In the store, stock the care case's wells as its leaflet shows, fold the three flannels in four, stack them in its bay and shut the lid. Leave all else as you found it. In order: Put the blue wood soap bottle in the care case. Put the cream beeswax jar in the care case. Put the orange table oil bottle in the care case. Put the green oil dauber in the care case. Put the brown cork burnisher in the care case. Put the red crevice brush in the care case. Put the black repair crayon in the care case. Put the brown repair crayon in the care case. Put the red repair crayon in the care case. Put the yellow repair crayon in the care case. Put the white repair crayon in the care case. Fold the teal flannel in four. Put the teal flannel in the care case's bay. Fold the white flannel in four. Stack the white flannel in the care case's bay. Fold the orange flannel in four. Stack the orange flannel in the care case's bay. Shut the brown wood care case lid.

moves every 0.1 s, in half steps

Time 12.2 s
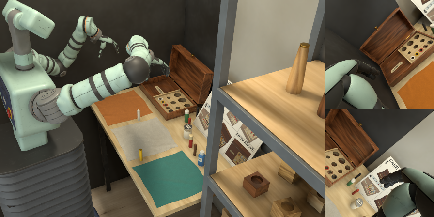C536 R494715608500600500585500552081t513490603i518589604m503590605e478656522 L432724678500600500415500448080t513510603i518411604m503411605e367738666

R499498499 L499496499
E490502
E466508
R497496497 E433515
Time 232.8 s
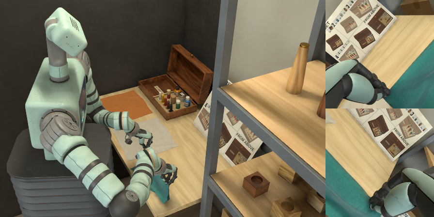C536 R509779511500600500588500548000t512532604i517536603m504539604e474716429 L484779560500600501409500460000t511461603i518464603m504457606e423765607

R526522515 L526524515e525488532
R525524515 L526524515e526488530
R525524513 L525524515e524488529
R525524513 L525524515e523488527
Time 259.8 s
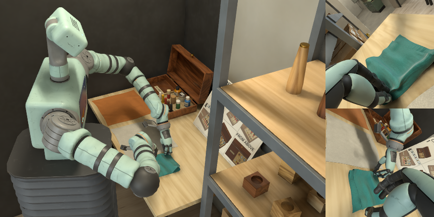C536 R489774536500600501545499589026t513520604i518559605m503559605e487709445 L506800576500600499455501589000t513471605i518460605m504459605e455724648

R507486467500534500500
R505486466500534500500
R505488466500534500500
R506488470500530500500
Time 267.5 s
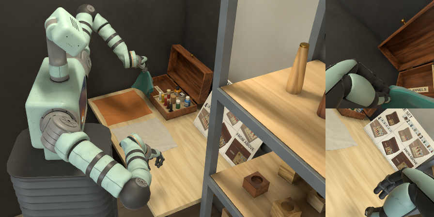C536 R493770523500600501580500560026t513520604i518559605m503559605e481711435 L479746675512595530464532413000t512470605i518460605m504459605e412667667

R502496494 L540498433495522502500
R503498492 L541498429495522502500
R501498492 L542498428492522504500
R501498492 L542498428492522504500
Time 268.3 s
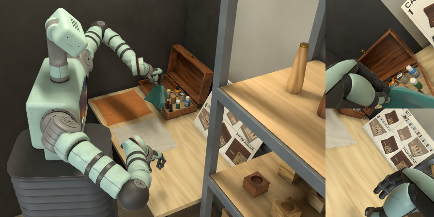C536 R494770521500600500579500561026t513520604i518559605m503559605e480709433 L498747644514597518435523427000t512470605i518460605m504459605e425689670

R500498494 L537500424495524502500
R500498494 L535500423497524503500
R500498494 L535500423497524503500
R502498494 L535500423497524503500
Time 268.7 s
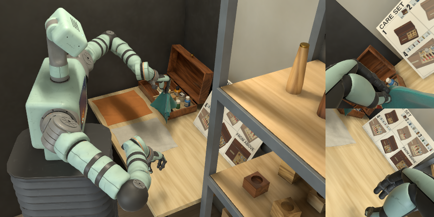C536 R495770519500600500579500561026t513520604i518559605m503559605e480709432 L507748627514598512422519440000t512470605i518460605m504460605e436701666

R502496494 L532500424499524504500
R502496494 L530500424499524504500
R500498494 L533498422497524503500
R501498492500498500500 L533500422497526503500
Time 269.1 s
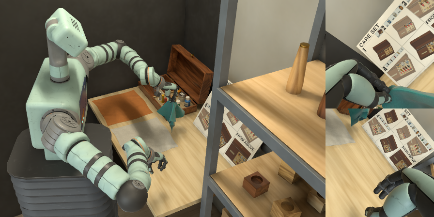C536 R496770518500600501579500561026t513520604i518559605m503559605e479708431 L514749610513599509412515455000t512470605i518460605m504460605e448709659

R503498492 L532500424497526503500
R502496494 L534500425497524503500e548516459
R499496496 L535500423497524503500e548512457
R499498496 L532498424497524503500
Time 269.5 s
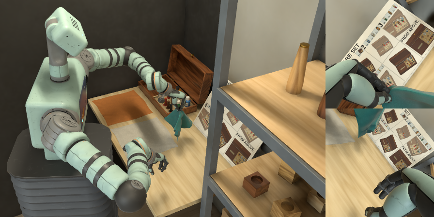C536 R496770517500600500579500562026t513520604i518559605m503559605e479707430 L522750593511599505405512472000t512470605i518460605m504460605e459713650

R502498494 L530500424497524503500
R502496494 L532500424499524504500m500508495
R502498494 L530500424499522504500
R502498494 L529500421499522504500
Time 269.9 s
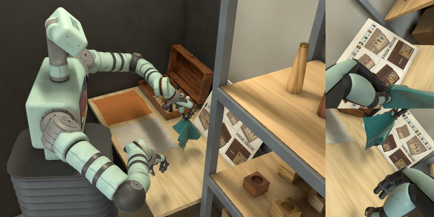C536 R497770516500600501579500562026t513520604i518559605m503559605e478706429 L530750576508600502401508490000t513471605i518460605m507460605e469716639

R502498494 L527500420499520504500
R501496496498498499500 L526500422499520504500
R499496496 L526502422499520504500
R499498496 L524502424499520504500
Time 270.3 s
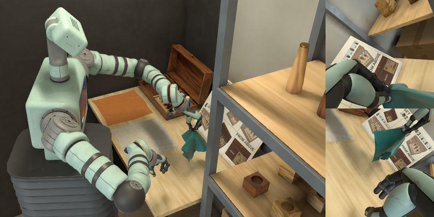C536 R498770515500600500578500562026t513520604i518559605m503559605e478705428 L536751558504600501400504505000t513471605i518460605m507460605e477716626

R501498496 L521500431499518504500
R501496496 L521498439499516504500
L515498455499512504500
R499498497 L509498467499508502500
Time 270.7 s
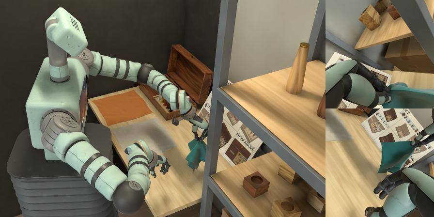C536 R498770514500600500578500562026t513520604i518559605m503559605e477705428 L541752545500600501401500517000t513471605i518460605m507460605e482715614

L503498484
hold
hold
hold
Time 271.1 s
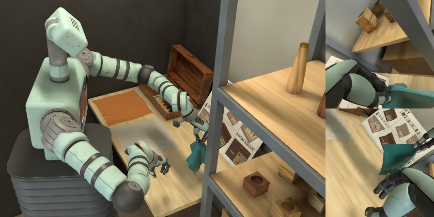C536 R498770513500600500578500562026t513520604i518559605m503559605e477705428 L542752542500600501402500519000t513471605i518460605m507460605e483715612

hold
R499496504
L498498506
L498498506500502500500
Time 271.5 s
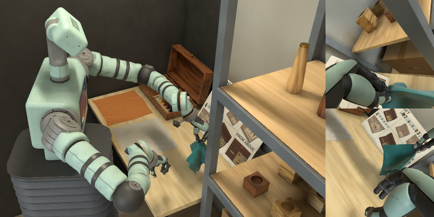C536 R498770514500600500578500562026t513520604i518559605m503559605e477705428 L542752543500600501402500519000t513471605i518460605m507460605e482715613

hold
hold
R497498501
hold
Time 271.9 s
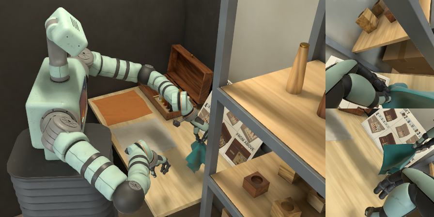C536 R498770514500600500578500562026t513520604i518559605m503559605e477705428 L542752543500600501402500520000t513471605i518460605m507460605e482715613

hold
hold
hold
hold
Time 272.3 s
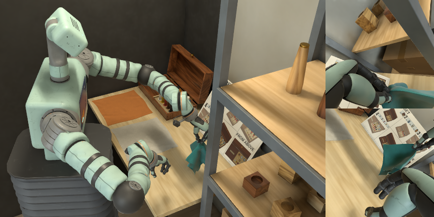C536 R498770514500600500578500562026t513520604i518559605m503559605e477705428 L542752543500600501402500520000t513471605i518460605m507460605e482715613

hold
hold
hold
hold
hold
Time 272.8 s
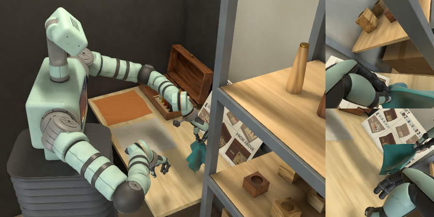C536 R498770514500600500578500562026t513520604i518559605m503559605e477705428 L542752543500600501402500520000t513471605i518460605m507460605e482715613

L490504503
L482512504
L475518504
L473524506
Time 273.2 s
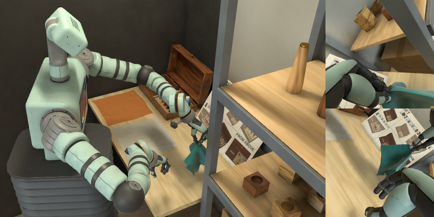C536 R498770514500600500578500562026t513520604i518559605m503559605e477705428 L539755544500600501402500520000t513471605i518460605m507460605e481718614

L468526506e489514515
L467528510497498501500
L465528509
L465526509500498500500
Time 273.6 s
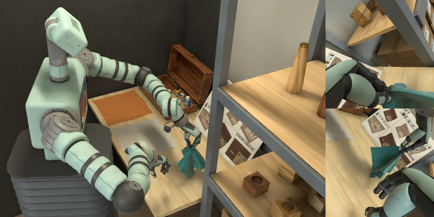C536 R498770514500600500578500562026t513520604i518559605m503559605e477705428 L532762545500600499402500519000t513471605i518460605m507460605e478722618

L465524511500496500500
L464524513
L464524513502498501500
L465524511502496501500
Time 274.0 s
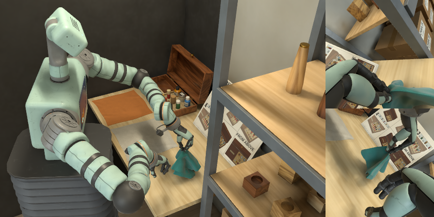C536 R498770514500600500578500562026t513520604i518559605m503559605e477705428 L524768548500600500401500517000t513471605i518460605m507460605e474726622

L463524511
L465524511500496500500
L465524511
L465526511500496500500
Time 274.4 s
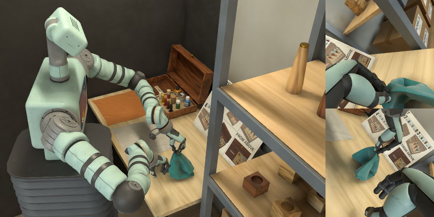C536 R498770514500600500578500562026t513520604i518559605m503559605e477705428 L517774550500600500401500514000t513471605i518460605m507460605e469731624

L465526511500492500500
L465524511500490500500
L465524511500488500500e482518504
L465526509500488500500
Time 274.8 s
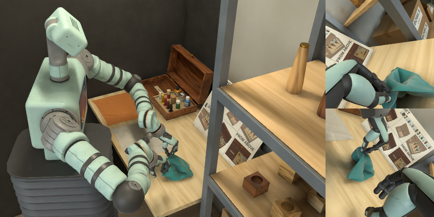C536 R498770514500600500578500562026t513520604i518559605m503559605e477705428 L509780552500600500400500507000t513471605i518460605m507460605e464736626

L465526509500486500500
L465526511500484500500
L465526511500484500500
L466526512500486500500
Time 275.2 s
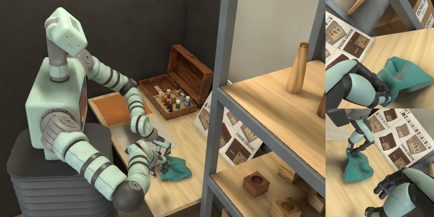C536 R498770514500600500578500562026t513520604i518559605m503559605e477705428 L502787554500600500400500495000t513471605i518460605m507460605e458742626

L466526512500486500500
L465526511500484500500
L463524511500482500500e470524494
L462520512500480500500e470524494
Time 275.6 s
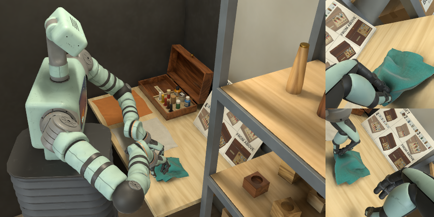C536 R498770514500600500578500562026t513520604i518559605m503559605e477705428 L494793557500600500401500483000t513471605i518460605m507460605e451748626

L462518512500480500500
L461516514500480500500
L464514513502480501500
L469512511502482501500
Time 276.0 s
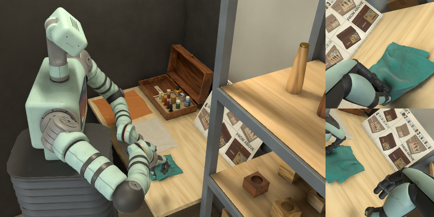C536 R498770514500600500578500562026t513520604i518559605m503559605e477705428 L486797560500600500405500468000t513471605i518460605m507460605e442754624

L476508509500488500500
L481506506500492500500
L489502502500494500500
hold
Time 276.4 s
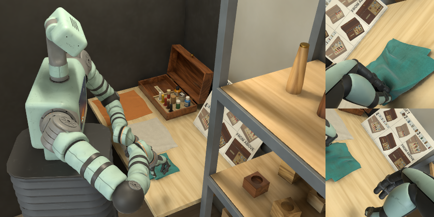C536 R498770514500600500578500562026t513520604i518559605m503559605e477705428 L482799561500600500408500461000t513471605i518460605m507460605e437756623

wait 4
L500498500
hold
L498498499
hold
hold
Lt503469486m498508496
Lt502478490i499510495m497503497
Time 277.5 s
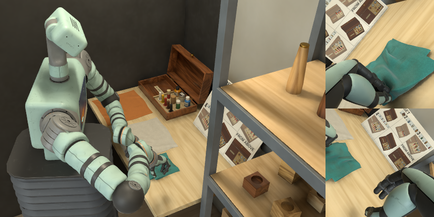C536 R498770514500600500578500562026t513520604i518559605m503559605e477705428 L483799561500600500408500461000t513471605i518460605m507460605e437757623

Lt501494497i500495500m498493500
Lt500506499i500485501m498486500
Lt500509499i500482500m499484501
Lt500511501i499485500m499487501
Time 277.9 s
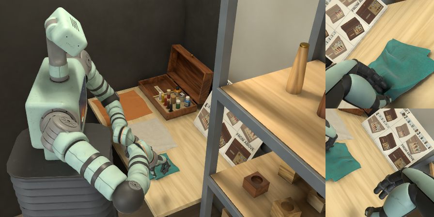C536 R498770514500600500578500562026t513520604i518559605m503559605e477705428 L483799561500600500408500461016t513475604i518446605m504446605e437757623

Lt500506500i500493500m499494500
Lt500502500i500499500
Lm500501500
hold
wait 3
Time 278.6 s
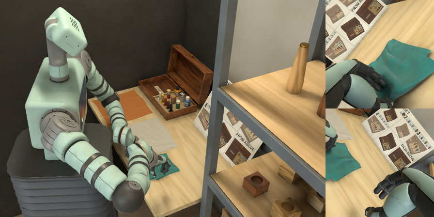C536 R498770514500600500578500562026t513520604i518559605m503559605e477705428 L483799561500600500408500461023t513479604i518443605m504443605e437757623

L497488501
L497476501e504498501
L500466500
L503464497
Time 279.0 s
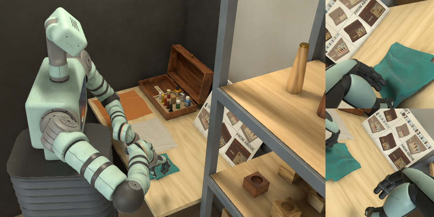C536 R498770514500600500578500562026t513520604i518559605m503559605e477705428 L483794561500600500408500461023t513479604i518443605m504443605e437757623

L507470485500498500500
L515480475500494500500
L518490472500492500500
L517498474501494498500
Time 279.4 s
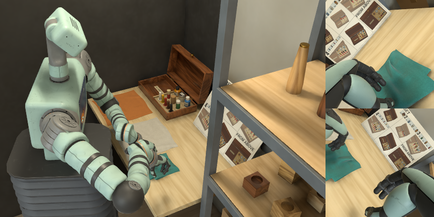C536 R498770514500600500578500562026t513520604i518559605m503559605e477705428 L486791555500600500410499457023t513479604i518443605m504443605e437759615

L513500479501496498500
L509498486500496500500
L504498493500498500500
hold
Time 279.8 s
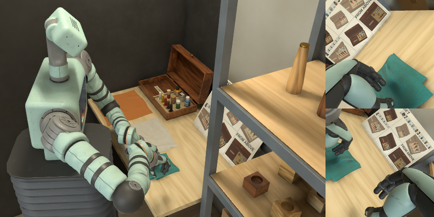C536 R498770514500600500578500562026t513520604i518559605m503559605e477705428 L488791553500600500411500455023t513479604i518443605m504443605e439760610

hold
hold
L497504501e509494505
L497512501
L499520504
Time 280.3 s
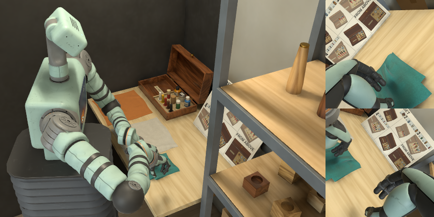C536 R498770514500600500578500562026t513520604i518559605m503559605e477705428 L488793553500600500411500455023t513479604i518443605m504443605e440759611

L499526504
L497526501
L497526501
L497520501
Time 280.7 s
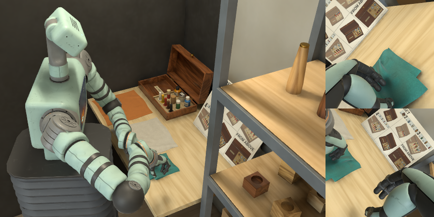C536 R498770514500600500578500562026t513520604i518559605m503559605e477705428 L488799553500600500411500455023t513479604i518443605m504443605e441759612

L499512502
hold
hold
L497498501
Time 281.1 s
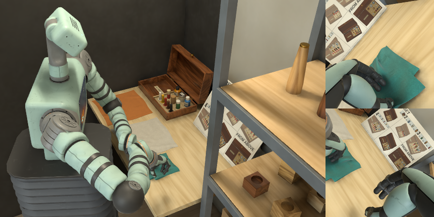C536 R498770514500600500578500562026t513520604i518559605m503559605e477705428 L488801553500600500411500455023t513479604i518443605m504443605e441758613

hold
hold
L497498501
L497500501
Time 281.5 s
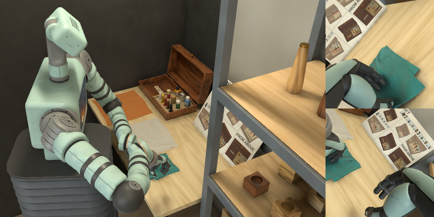C536 R498770514500600500578500562026t513520604i518559605m503559605e477705428 L488801553500600500411500455023t513479604i518443605m504443605e441758613

L497502501
L499502502
L499502502
L497502501
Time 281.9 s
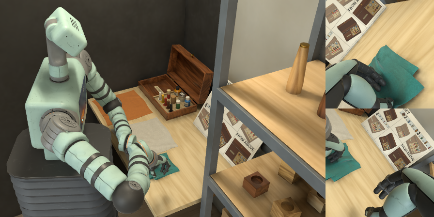C536 R498770514500600500578500562026t513520604i518559605m503559605e477705428 L488802553500600500411500455023t513479604i518443605m504443605e441758613

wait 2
Lm500499500
Lt500496500i500504500m500504500
L498502499
Lt500496500i500504500
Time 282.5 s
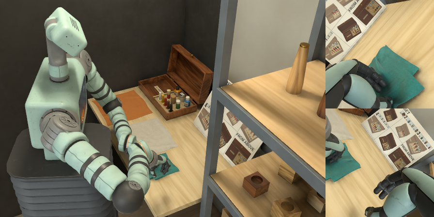C536 R498770514500600500578500562026t513520604i518559605m503559605e477705428 L488802553500600500411500455017t513476604i518445605m504446605e441758613

L497502501t500496500i500504500m500504500
Lt500496500i500504500m500504500
Lt500496500i500505500m500504500
L497500501t500495500i500505500m500504500
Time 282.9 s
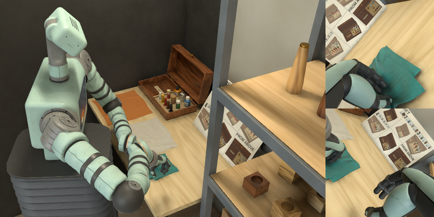C536 R498770514500600500578500562026t513520604i518559605m503559605e477705428 L488802553500600500411500455012t513473605i518448606m504450605e441758613

Lt500495500i500506500m500504500
Lt500495500i500506500m500505500
Lt500494499i500502499m500505500
Lt500493499m500505500
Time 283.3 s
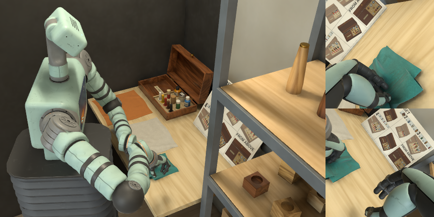C536 R498770514500600500578500562026t513520604i518559605m503559605e477705428 L488802553500600500411500455004t513470605i518450606m504455605e441758613

Lm500505500
L498502499t500494500m500505500
Lt500499500m500506500
Lt501492498i499504499m500503499
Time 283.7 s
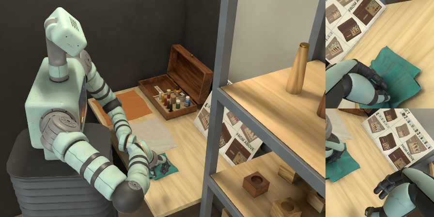C536 R498770514500600500578500562026t513520604i518559605m503559605e477705428 L488802553500600500411500455001t512469606i518451605m503458606e441758613

Lt502481492i499511496m500506496
Lt503472486i499516493m501509494
Lt504471485i499517492m501510494
Lt503474487
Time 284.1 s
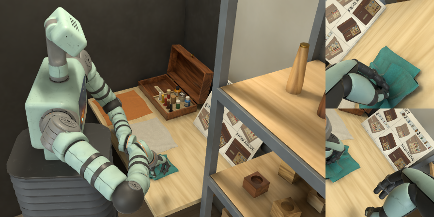C536 R498770514500600500578500562026t513520604i518559605m503559605e477705428 L488802553500600500411500455000t513464604i519455604m503459605e441758613

Li497513494
L497502503i499514493
L497502501
Li499512494
hold
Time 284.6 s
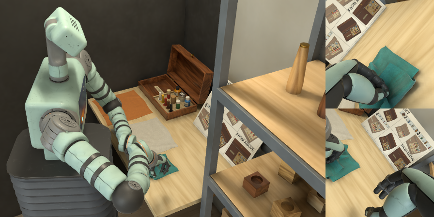C536 R498770514500600500578500562026t513520604i518559605m503559605e477705428 L488802553500600500411500455000t514462604i518456604m504459605e441758613

hold
L497504501
hold
L497502501i497512494
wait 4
L501488503
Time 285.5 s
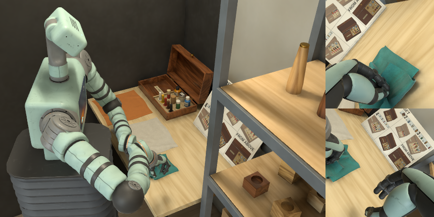C536 R498770514500600500578500562026t513520604i518559605m503559605e477705428 L488802553500600500411500455000t515462604i520457603m505459605e441758613

L505476504
L508466507
L510456508
L512450508e505498498
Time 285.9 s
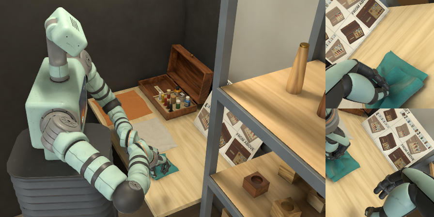C536 R499770514500600500578500562026t513520604i518559605m503559605e477705428 L490795554500600500411500455000t515461603i521457604m505459605e440759613

L514448509e506498496
L515448511501500498500e504500493
L517450512e504500493
L518450515501500496500e506498494
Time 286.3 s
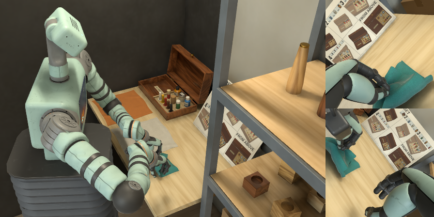C536 R498770514500600500578500562026t513520604i518559605m503559605e477705428 L494784556500600500411500455000t515461603i521457604m505459605e441759611

L519452517502500494500e508498494
L519454519504500495500e510496495
L521454520e512496496
L521454518501498496500e513494494
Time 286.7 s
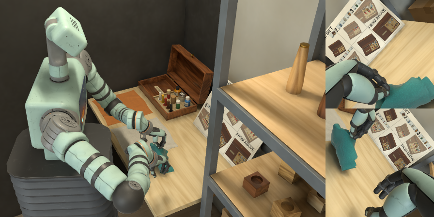C536 R498770514500600500578500562026t513520604i518559605m503559605e477705428 L499774560503600501411503455000t515461603i521457604m505459605e443758611

L521454518502498494500
L518458517504500495500
L516464516504500495500
L511472512
